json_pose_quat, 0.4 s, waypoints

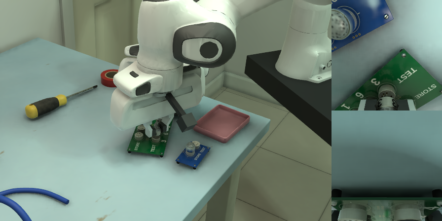R 601 -186 17, 24 37 -90, -85 53 0, 74. L 649 -82 40, 1 0 -100, 98 21 1, 18. Camera 980 660 595, -36 -77 -53, -92 40 4
{"right": {"position": [0.601, -0.186, 0.017], "rotation": [0.199, -0.470, 0.853, 0.109], "gripper": 0.074}, "left": {"position": [0.649, -0.082, 0.040], "rotation": [0.002, 0.630, 0.777, 0.004], "gripper": 0.018}}

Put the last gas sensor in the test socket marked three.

{"right": {"position": [0.601, -0.186, 0.015], "rotation": [0.197, -0.470, 0.853, 0.109], "gripper": 0.062}, "left": {"position": [0.648, -0.081, 0.029], "gripper": 0.000}}
